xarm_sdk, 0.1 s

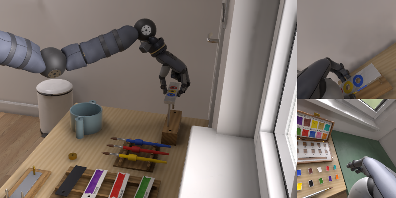R 437 62 1019, 0 0 -100, 100 0 0, 96, tips 15 -12 123, 21 106 124, 4 106 125, -13 107 122, -28 104 102. L 206 852 918, 1 0 -100, -71 -70 -1, 29, tips 15 -23 124, 24 -66 125, 7 -66 125, -10 -42 56, -22 -42 51. Base. Camera 1062 119 1411, -73 54 -42, 58 82 4
right.set_servo_cartesian([437.2, 61.7, 1018.9, -180.0, 0.1, 90.0])
right.set_gripper_position(850)
right.move_thumb(14.9, -12.0, 123.1)
right.move_index(21.1, 105.6, 124.2)
right.move_middle(3.9, 106.3, 125.3)
right.move_ring(-12.5, 106.7, 121.6)
right.move_little(-28.2, 104.4, 102.2)
left.set_servo_cartesian([206.3, 852.1, 917.6, -179.4, -0.2, -45.6])
left.set_gripper_position(253)
left.move_thumb(15.0, -22.8, 124.3)
left.move_index(23.8, -66.3, 125.2)
left.move_middle(6.7, -66.4, 125.1)
left.move_ring(-10.0, -42.5, 56.1)
left.move_little(-22.2, -42.1, 50.9)
base.move(0.0, 0.0, 0.0)

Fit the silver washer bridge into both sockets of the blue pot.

right.set_servo_cartesian([437.0, 61.2, 1019.1, -180.0, 0.0, 90.0])
left.set_servo_cartesian([183.8, 822.2, 936.1, -179.5, -0.3, -45.6])
left.set_gripper_position(123)
left.move_thumb(17.2, -44.3, 118.5)
left.move_index(22.7, -55.0, 121.6)
left.move_middle(6.2, -54.9, 120.5)
left.move_ring(-10.0, -42.7, 56.0)
left.move_little(-21.7, -41.7, 51.2)
base.move(0.2, 0.0, 0.0)
